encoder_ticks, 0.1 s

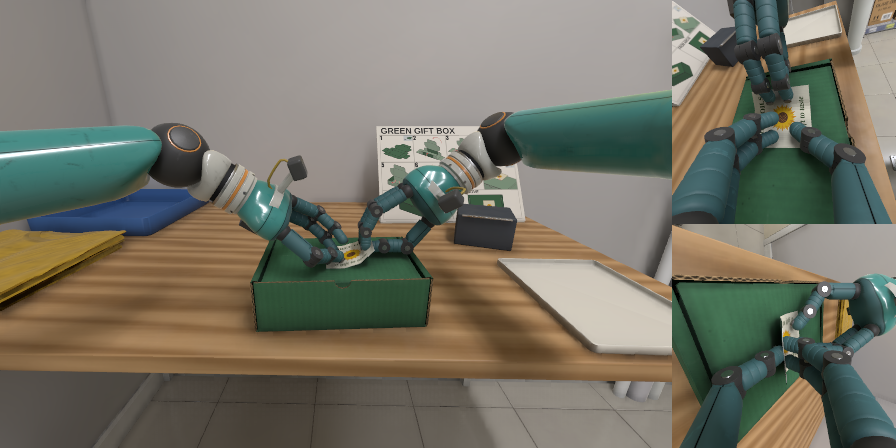R joints 76 26 -42 31 109 -80 -83, 617 -51 97, -5 77 -63, 1 63 77, 0, tips 0 -6 144, 12 4 146, -12 6 146. L joints 63 34 -46 69 96 -51 20, 606 2 92, 25 -77 -59, -95 -6 -32, 11, tips 0 15 145, 12 -14 146, -12 -13 146. Torso joints 482. Base. Head 0 18. Camera 200 0 261, 95 0 -31, 0 -100 0
2915,2339,1569,2396,3284,1143,1107,0,0,-6,144,12,4,146,-12,6,146,2769,2436,1526,2837,3143,1473,2279,11,0,15,145,12,-14,146,-12,-13,146,482,0,0,2048,2047,2253

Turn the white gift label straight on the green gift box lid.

2920,2338,1569,2390,3285,1141,1105,0,0,19,129,12,-20,131,-12,-15,134,2754,2443,1518,2866,3110,1509,2312,13,0,15,145,12,-14,146,-12,-15,148,481,0,0,2048,2047,2254
